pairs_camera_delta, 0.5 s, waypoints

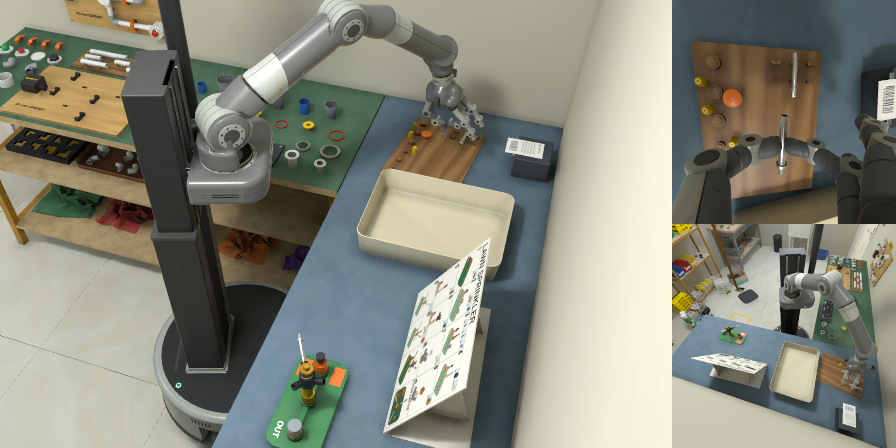R 354 -311 2130, 21 66 72, 87 22 -45, 2, tips 0 -15 158, 30 100 174, 0 11 160, -30 95 176. Base. Camera 1413, 0 -70 -71

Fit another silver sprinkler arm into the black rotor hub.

position x=-65 y=+65 z=-113 rotation rx=-0.3 ry=-0.7 rz=+0.1 grip=-2 thumb thumb_x=+0 thumb_y=+6 thumb_z=-3 index index_x=+0 index_y=-5 index_z=+2 middle middle_x=+0 middle_y=-9 middle_z=-5 ring ring_x=+0 ring_y=-1 ring_z=+0 | base forward=+0 left=+0 turn_left=+0.0
